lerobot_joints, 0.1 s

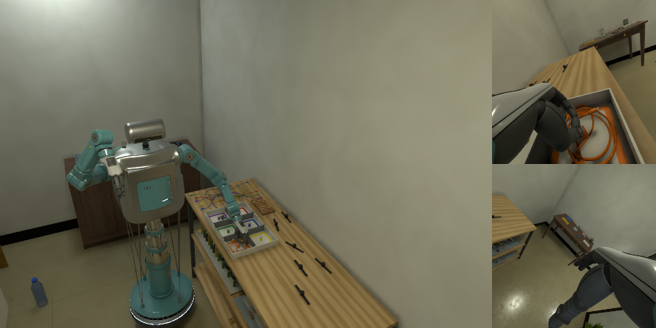R joints 115 31 -50 71 66 -115 30, 505 -258 638, 0 0 -100, 100 0 0, 96, tips 15 -12 123, 21 106 124, 4 106 125. L joints 2 45 -15 93 29 -36 45, 473 376 39, 20 -26 -94, -94 -32 -12, 0, tips 17 -39 107, 19 -52 108, 7 -44 67. Torso joints 447. Base. Camera 1828 -469 1406, -75 48 -46, 53 85 3
{"right_j1.pos": 114.5, "right_j2.pos": 31.4, "right_j3.pos": -49.9, "right_j4.pos": 71.5, "right_j5.pos": 65.6, "right_j6.pos": -115.1, "right_j7.pos": 30.0, "right_grip.pos": 100, "right_thumb_x.pos": 15.0, "right_thumb_y.pos": -12.0, "right_thumb_z.pos": 123.1, "right_index_x.pos": 21.2, "right_index_y.pos": 105.6, "right_index_z.pos": 124.2, "right_middle_x.pos": 4.0, "right_middle_y.pos": 106.3, "right_middle_z.pos": 125.3, "left_j1.pos": 1.9, "left_j2.pos": 44.9, "left_j3.pos": -14.7, "left_j4.pos": 93.3, "left_j5.pos": 28.7, "left_j6.pos": -36.2, "left_j7.pos": 45.1, "left_grip.pos": 0, "left_thumb_x.pos": 17.4, "left_thumb_y.pos": -38.6, "left_thumb_z.pos": 106.7, "left_index_x.pos": 19.1, "left_index_y.pos": -51.6, "left_index_z.pos": 108.2, "left_middle_x.pos": 6.8, "left_middle_y.pos": -43.5, "left_middle_z.pos": 67.4, "t1.pos": 447.0, "forward.pos": 0.0, "left.pos": 0.0, "turn_left.pos": 0.0}

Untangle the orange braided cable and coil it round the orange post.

{"right_j1.pos": 114.5, "right_j2.pos": 31.4, "right_j3.pos": -49.9, "right_j4.pos": 71.5, "right_j5.pos": 65.7, "right_j6.pos": -115.1, "right_j7.pos": 30.0, "right_grip.pos": 100, "right_thumb_x.pos": 15.0, "right_thumb_y.pos": -12.0, "right_thumb_z.pos": 123.1, "right_index_x.pos": 21.2, "right_index_y.pos": 105.6, "right_index_z.pos": 124.3, "right_middle_x.pos": 4.0, "right_middle_y.pos": 106.3, "right_middle_z.pos": 125.3, "left_j1.pos": 4.2, "left_j2.pos": 43.3, "left_j3.pos": -15.2, "left_j4.pos": 90.0, "left_j5.pos": 30.3, "left_j6.pos": -34.5, "left_j7.pos": 44.8, "left_grip.pos": 0, "left_thumb_x.pos": 17.7, "left_thumb_y.pos": -42.4, "left_thumb_z.pos": 104.6, "left_index_x.pos": 19.3, "left_index_y.pos": -48.6, "left_index_z.pos": 106.2, "left_middle_x.pos": 6.7, "left_middle_y.pos": -43.6, "left_middle_z.pos": 67.6, "t1.pos": 447.0, "forward.pos": 0.1, "left.pos": 0.0, "turn_left.pos": 0.0}
